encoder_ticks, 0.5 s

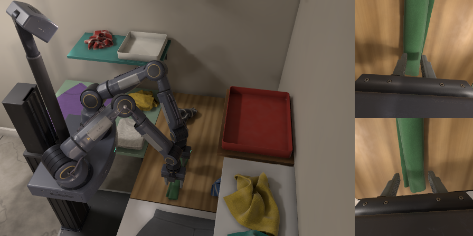R joints -51 83 -51 87 -126 -44 81, 486 -19 796, 0 0 -100, 100 -6 0, 62. L joints 4 63 15 92 -56 41 -42, 493 112 796, 0 0 -100, -100 6 0, 29. Torso joints 568. Base. Camera 681 -927 2154, -13 70 -70, 99 16 -2
1471,2997,1471,3038,609,1547,2966,62,2096,2769,2221,3099,1406,2519,1572,29,568,0,0,2048

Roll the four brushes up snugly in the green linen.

1496,3034,1486,3007,625,1566,2961,62,2094,2814,2203,3066,1392,2503,1575,59,568,0,0,2048
